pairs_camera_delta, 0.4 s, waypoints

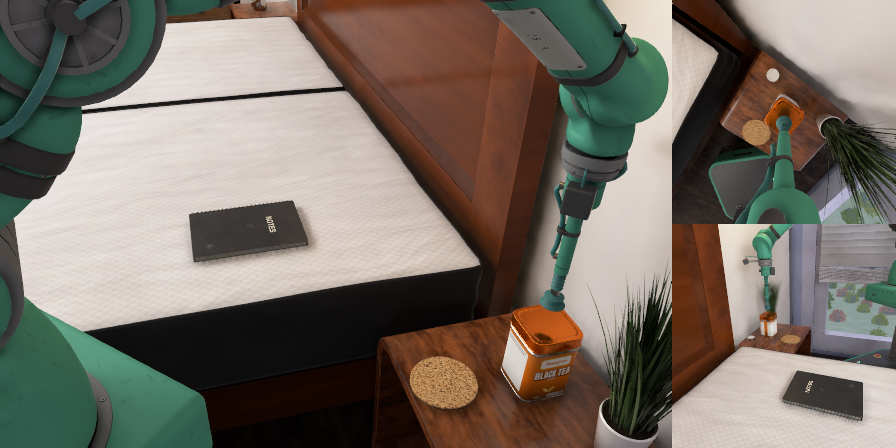R 294 108 787, 0 83 55, 86 28 -42, 40. Camera 674, 0 -83 -55

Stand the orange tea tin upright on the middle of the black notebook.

position x=-1 y=+29 z=+18 rotation rx=-0.1 ry=-0.1 rz=+0.1
